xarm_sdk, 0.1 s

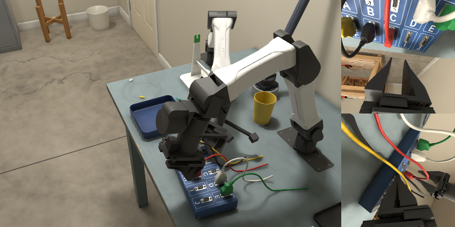R 371 259 44, 69 58 -43, -1 61 80, 0. L 484 311 95, 35 -1 -94, 7 100 1, 30. Camera 737 820 767, -29 -72 -63, -92 40 -2
right.set_servo_cartesian([371.0, 259.0, 44.1, 118.3, 25.3, 142.9])
right.set_gripper_position(0)
left.set_servo_cartesian([484.1, 311.4, 94.5, 179.3, 20.7, 175.6])
left.set_gripper_position(340)

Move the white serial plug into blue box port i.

right.set_servo_cartesian([371.0, 259.0, 44.3, 118.4, 25.3, 143.0])
left.set_servo_cartesian([458.1, 330.5, 91.0, 179.6, 16.6, 175.5])
left.set_gripper_position(338)
